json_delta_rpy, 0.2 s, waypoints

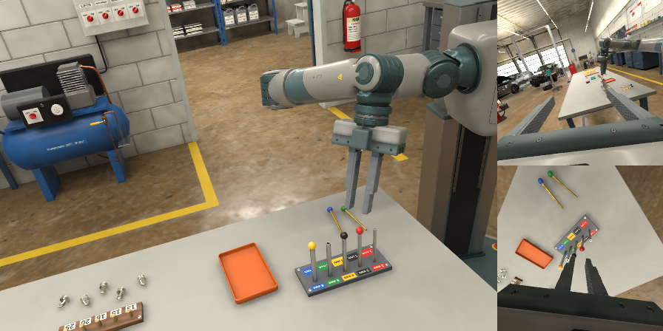R 454 -577 182, 24 -22 -95, 68 73 0, 25. L 542 36 290, 19 -98 -7, -97 -18 -15, 128. Camera 1068 -781 664, -87 0 -50, 8 99 -15

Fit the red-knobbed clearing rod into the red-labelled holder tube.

{"right": {"position": {"x": 2.5, "y": 0.3, "z": -22.6}}, "left": {"position": {"x": 0.2, "y": -0.4, "z": -0.1}, "rotation": {"roll": -0.1, "pitch": -0.1, "yaw": 0.0}}}
